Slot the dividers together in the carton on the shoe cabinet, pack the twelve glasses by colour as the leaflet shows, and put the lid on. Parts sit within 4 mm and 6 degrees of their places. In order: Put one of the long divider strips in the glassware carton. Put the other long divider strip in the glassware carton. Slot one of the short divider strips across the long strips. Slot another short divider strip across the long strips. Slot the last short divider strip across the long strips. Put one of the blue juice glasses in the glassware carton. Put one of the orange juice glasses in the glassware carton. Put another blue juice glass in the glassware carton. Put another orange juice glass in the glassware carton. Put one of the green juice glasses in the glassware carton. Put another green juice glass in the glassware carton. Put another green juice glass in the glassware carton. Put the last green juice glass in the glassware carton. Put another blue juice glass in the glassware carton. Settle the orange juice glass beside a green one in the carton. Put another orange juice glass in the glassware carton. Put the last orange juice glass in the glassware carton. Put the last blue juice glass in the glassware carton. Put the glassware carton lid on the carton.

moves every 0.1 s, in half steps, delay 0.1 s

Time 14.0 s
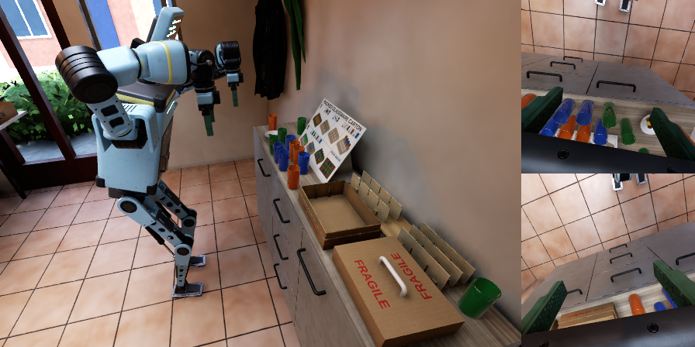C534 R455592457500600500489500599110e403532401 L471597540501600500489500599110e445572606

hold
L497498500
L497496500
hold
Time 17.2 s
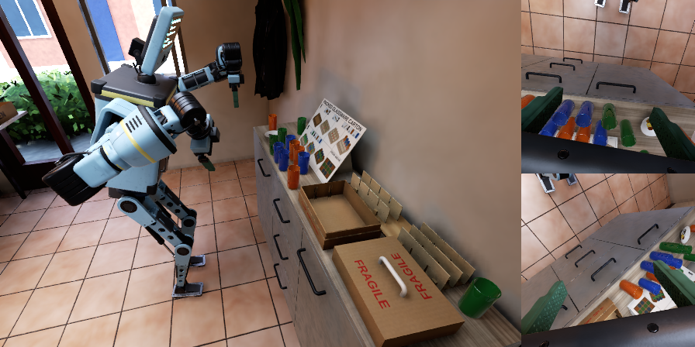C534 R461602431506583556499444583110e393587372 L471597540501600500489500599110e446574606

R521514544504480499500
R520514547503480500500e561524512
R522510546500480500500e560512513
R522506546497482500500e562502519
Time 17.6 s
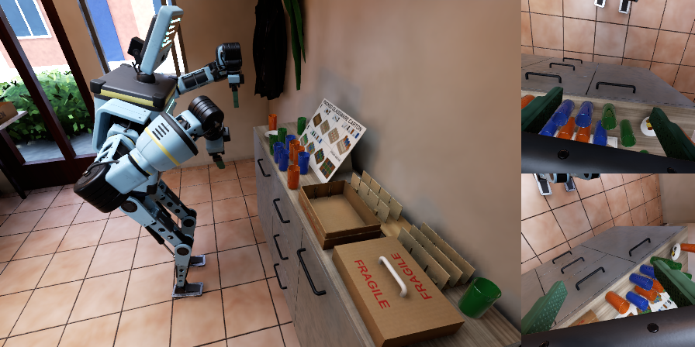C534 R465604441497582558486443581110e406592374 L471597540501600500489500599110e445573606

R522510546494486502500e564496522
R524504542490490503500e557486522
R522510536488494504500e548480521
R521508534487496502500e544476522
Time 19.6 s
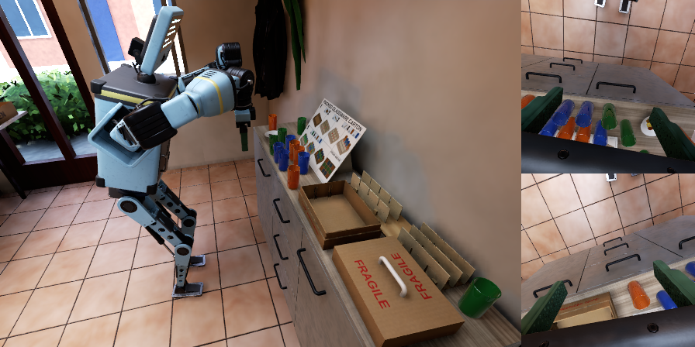C534 R483604455498600503487497599110e433561396 L471597540500600500489500599110e446574606

R504494495493502498500e499488506
R502496496
R503498498499502498500
hold
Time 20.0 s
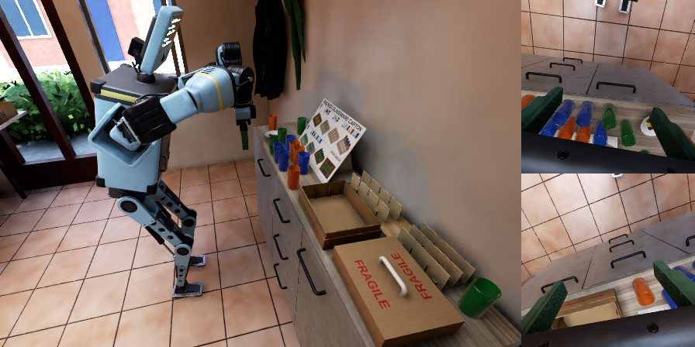C534 R484603454500600500489500599110e432559396 L471597540500600500489500599110e446573606

R500500500500500500500
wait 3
B501499500
B502496500
B503493501
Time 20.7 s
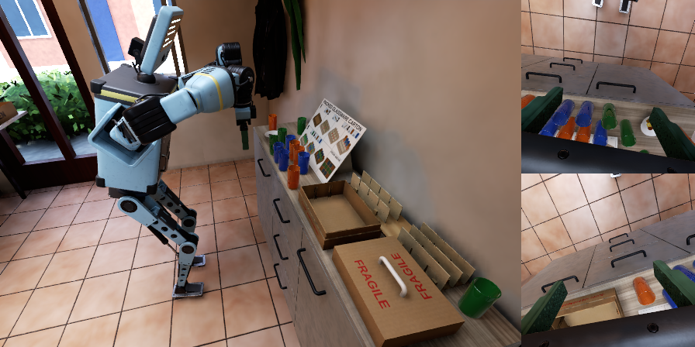C534 R484602453500600500489500599110e433559396 L471597540501600500489500599110e446573605

B504491501
B506489501
B507487501
B508485502
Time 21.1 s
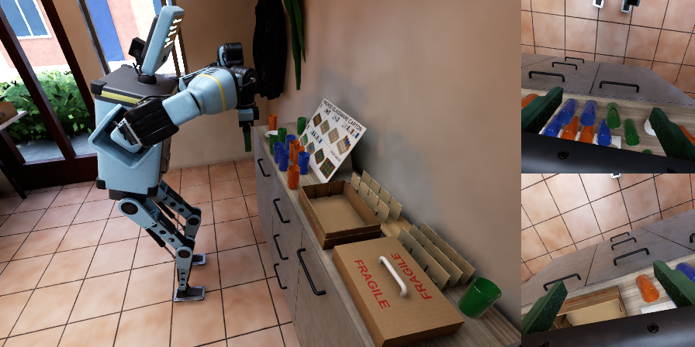C534 R487603449500600500488500599110e436559392 L474597536501600500489500599110e449573601

B509483502
B510481502
B511479502
B512476502
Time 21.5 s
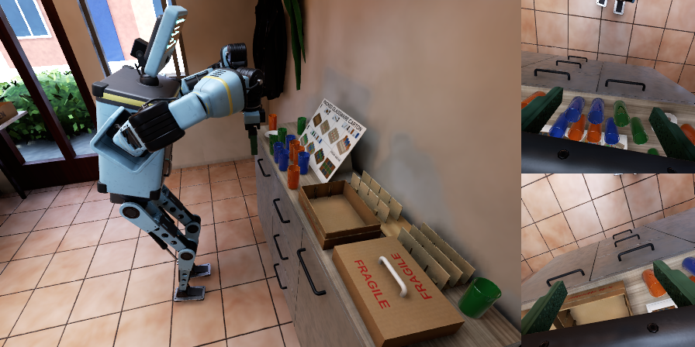C534 R493603442500600500488500599110e442559385 L479597529501600500488500599110e453573594

B513474502
B514473502
B514471503
B515470503
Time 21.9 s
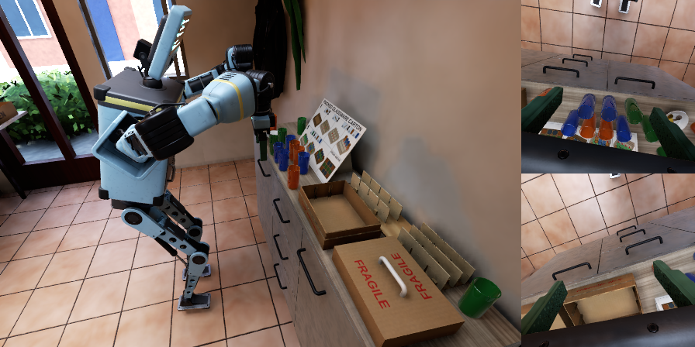C534 R501603432500600500487500599110e450559374 L486597518501600500488500599110e460573583

B516468503
B518466503
B518465504
B518465504
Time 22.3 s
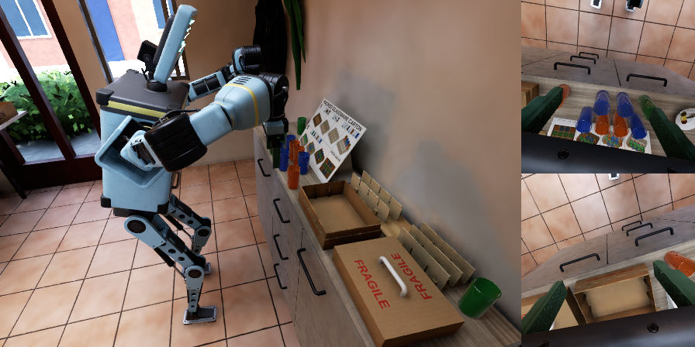C534 R510603420500600500486500599110e461559361 L495597506501600500487500599110e468573571

B519464503
B520462503
B520461504
B520461504
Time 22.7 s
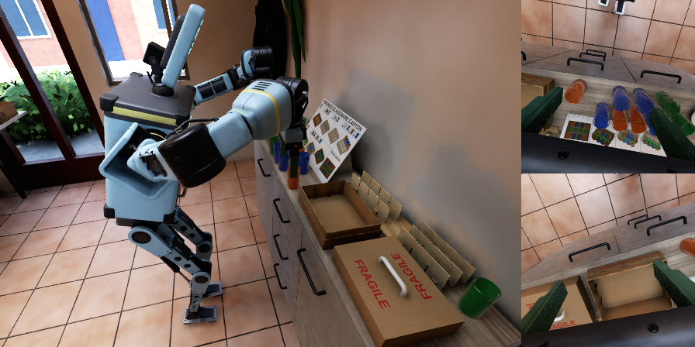C534 R522603406500600500485500599110e472559347 L506597492501600500486500599110e478573557

B520461504
B520460504
B521460504
B521459504
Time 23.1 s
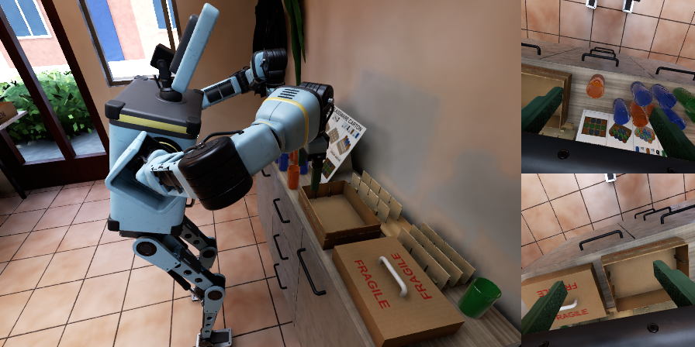C534 R533602392500600500484500599110e485559332 L516597478501600500484500599110e488573542

B521460504
B521460504
B520460504
B520460504
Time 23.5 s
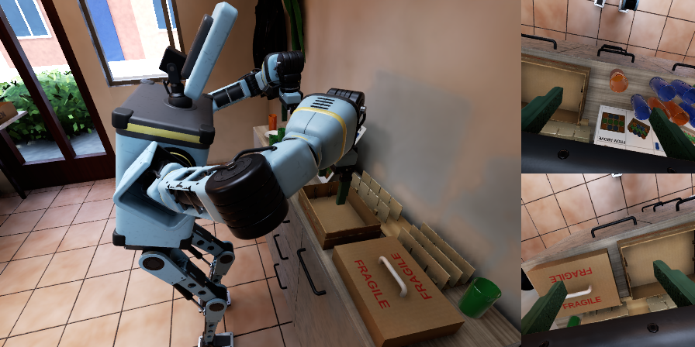C534 R546603377500600500482500598110e498559317 L528597463501600500483500599110e499573527

B520461503
B520462503
B519463504
B518464504
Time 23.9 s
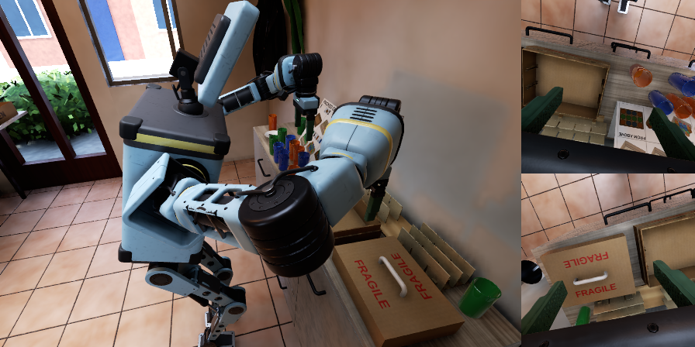C534 R558603363500600500481500598110e511559303 L539597449500600500482500598110e509573512

B518465503
B518466503
B517467503
B516469503
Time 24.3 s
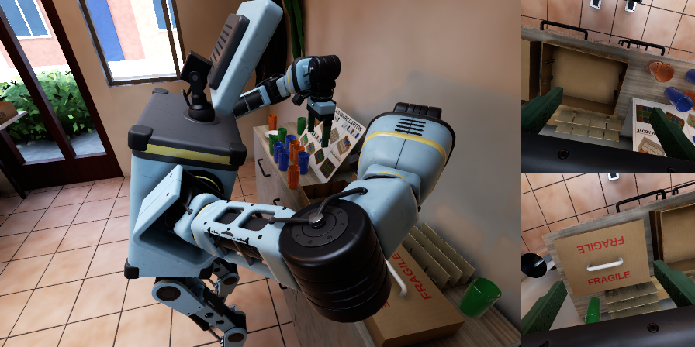C534 R569603351500600500480500598110e522559290 L549597436500600500481500598110e518573500

B515471503
B514472503
B513474503
B513475502
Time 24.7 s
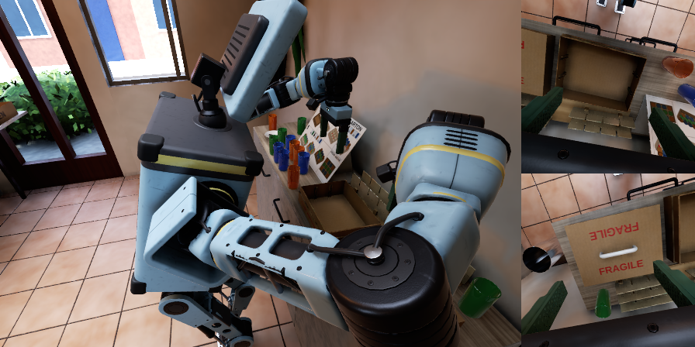C534 R578603342500600500480500598110e532559280 L557597427500600500480500598110e526573490

B512477502
B510480502
B509482502
B508484501
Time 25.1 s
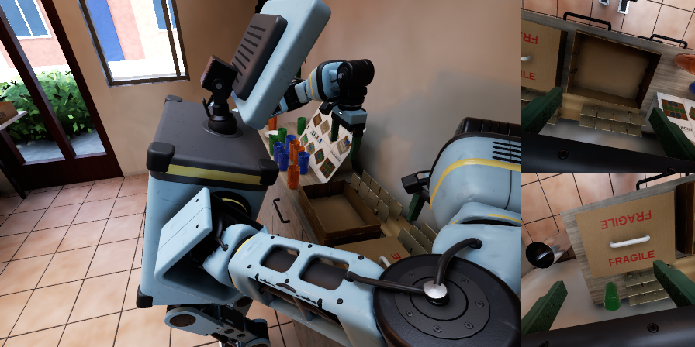C534 R584603334500600500479500598110e539559272 L563597419500600500480500598110e532573482

B507486501
B506488501
B505490501
B504493501
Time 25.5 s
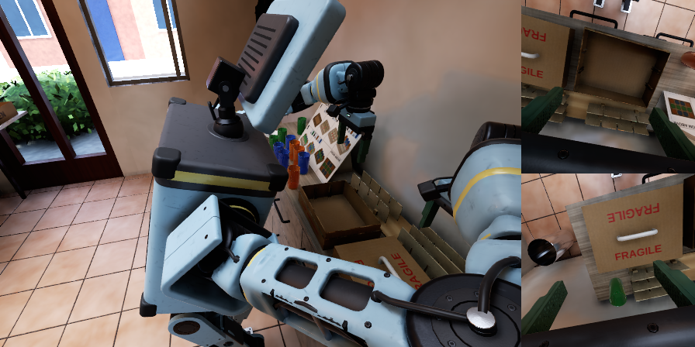C534 R588603330500600500479500598110e543559268 L567597415500600500479500598110e535573478

B503495501
hold
hold
hold
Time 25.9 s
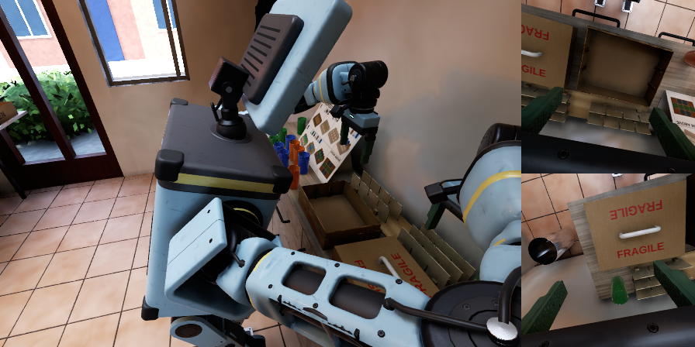C534 R589603329500600500479500598110e544559267 L568597414500600500479500598110e536573477

L502504503500496500460
L508510507500490500460e493492510
L517518512500482500460e490484513
L522524519500474500460e486482518
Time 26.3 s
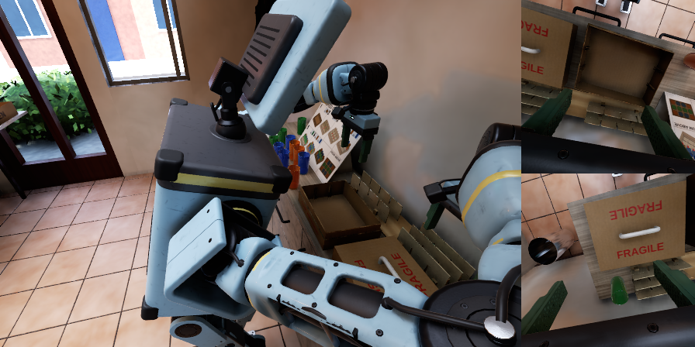C534 R589603329500600500479500598110e544559267 L570599415500600500472500596074e535572478

L527530522500468500460e483480520
L529534526500464500466e485480516
L529534526500462500500e490490513
L530538527500462500500
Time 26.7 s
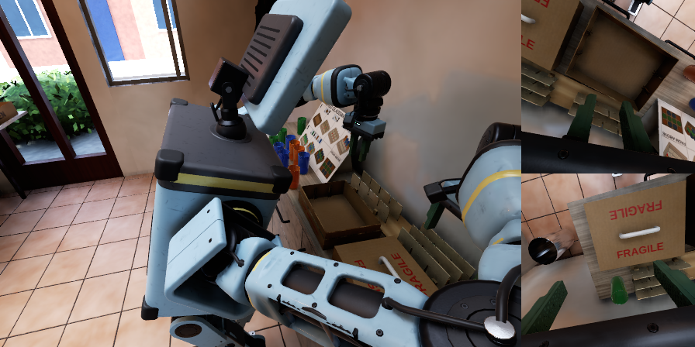C534 R589602329500600500479500598110e544559267 L576606421500600501448500585026e532568482

L532538526499462498500
L532536526499462498500
L530536527500462500500
L530536527500464500500
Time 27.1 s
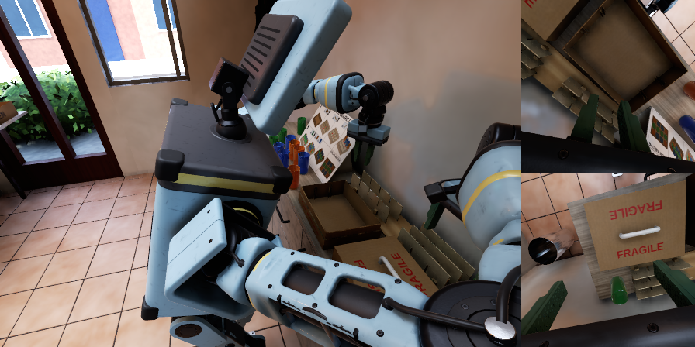C534 R589603329500600500479500598110e544559267 L582615427500600500426500567026e532572483

L532534526500464500500
L530536527500462500500
L530538527500462500500
L530536527500462500500
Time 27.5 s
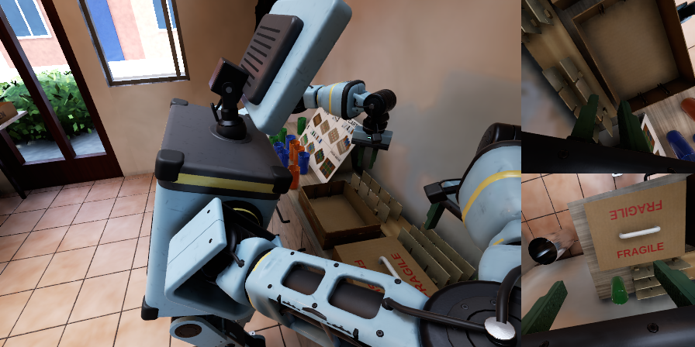C534 R589603329500600500479500598110e544559267 L589622433500600500410500543026e533576484

L531536524500464500500
L531536524500464500500
L530536527500462500500
L530536527500462500500
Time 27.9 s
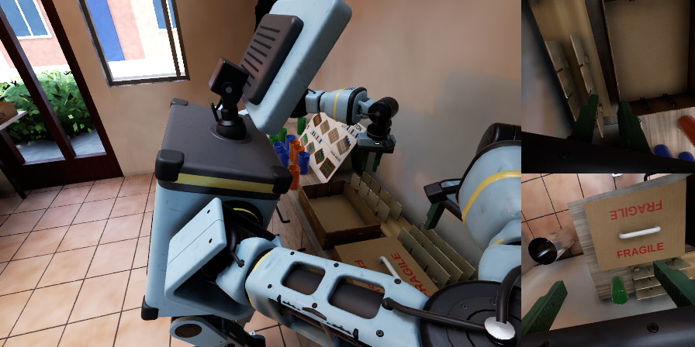C534 R589603329500600500479500598110e544559267 L596630438499600500401499516026e534581484

L530536527502462499500
L531536524502464499500
L528534524499466498500
L524528522499470498500
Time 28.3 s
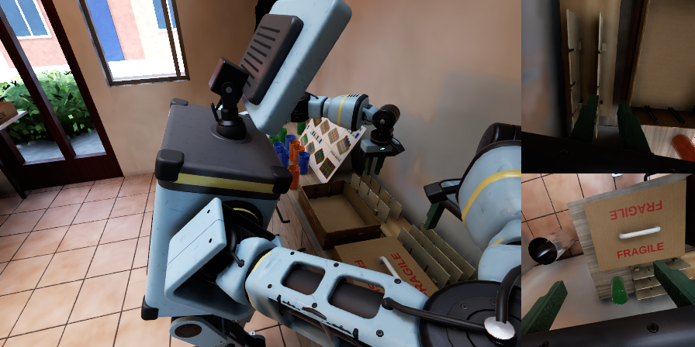C534 R589603329500600500479500598110e544559267 L602638444500600500401500489026e535584482

L516520515500480500500
L510512507500488500500
L505506504
hold
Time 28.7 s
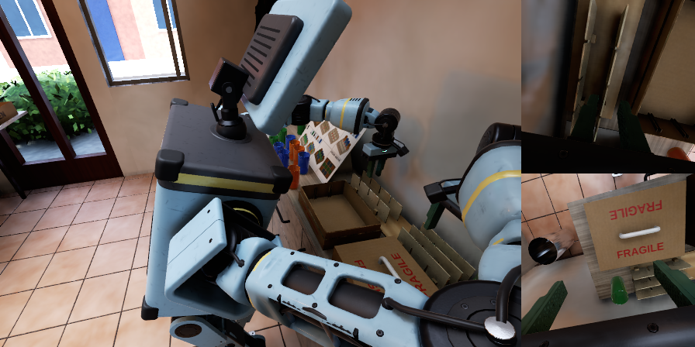C534 R589603329500600500479500598110e544559267 L605641446500600500402500478026e536586481

hold
L500508500
L498518501
L498536501
L500550503
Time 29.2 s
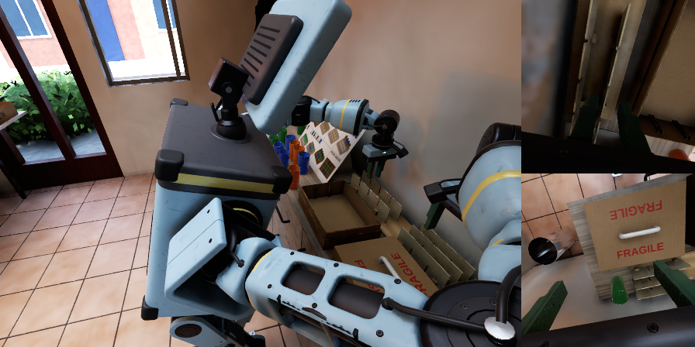C534 R589603329500600500479500598110e544559267 L605644446500600500402500478026e536588482

L500558503e500520500
L498560501
L500558500502500499500
L500558500
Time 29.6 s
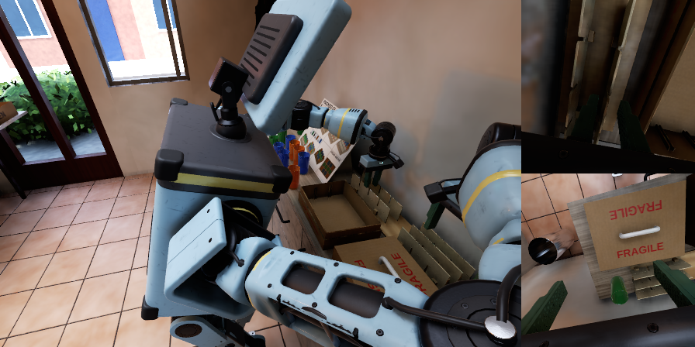C534 R589603329500600500479500598110e544559267 L604657447500600500402500479026e536594481

L500540500
L500524500500500500474
L500512500
hold
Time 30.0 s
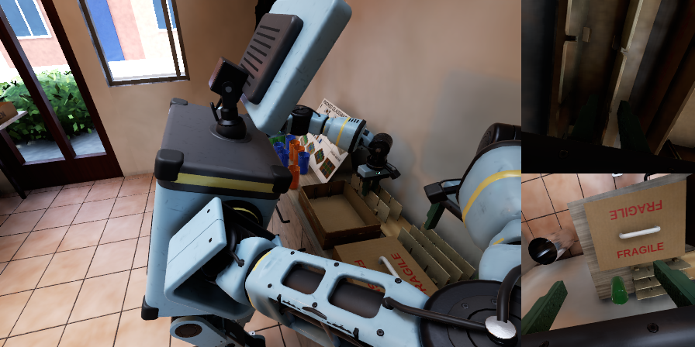C534 R589603329500600500479500598110e544559267 L605664447500600500402500479014e537597481

L500502500
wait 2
L500500500
L500490500
L500474500
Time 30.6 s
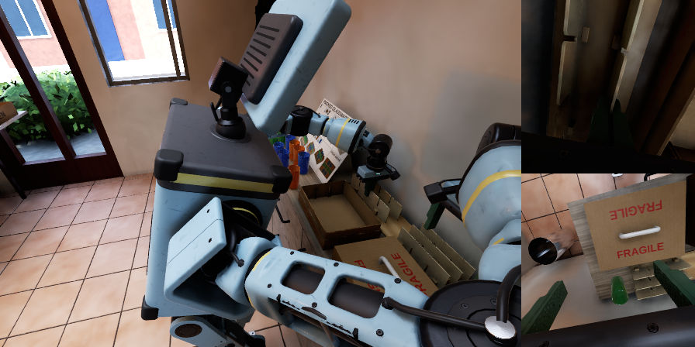C534 R589603329500600500479500598110e544559267 L604664447500600501402500479002e536597481

L499446498
L498422497
L492406486
L482402473
